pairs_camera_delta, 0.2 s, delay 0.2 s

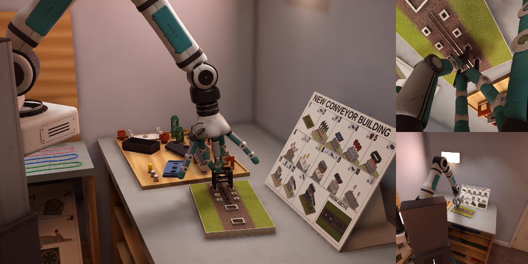R 51 92 1585, 16 95 26, -13 -24 96, 13, tips 0 -14 147, 102 -33 139, 8 11 147, -9 11 147, -101 -33 138. Base. Camera 661, -2 -95 -30

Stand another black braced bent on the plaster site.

position x=-8 y=-45 z=+72 rotation rx=+0.7 ry=-2.4 rz=+1.6 grip=+3 thumb thumb_x=+0 thumb_y=-2 thumb_z=+0 index index_x=+10 index_y=-3 index_z=-8 middle middle_x=+1 middle_y=+1 middle_z=+0 ring ring_x=-1 ring_y=+1 ring_z=+0 little little_x=-10 little_y=-3 little_z=-8 | base forward=+0 left=+0 turn_left=+0.0
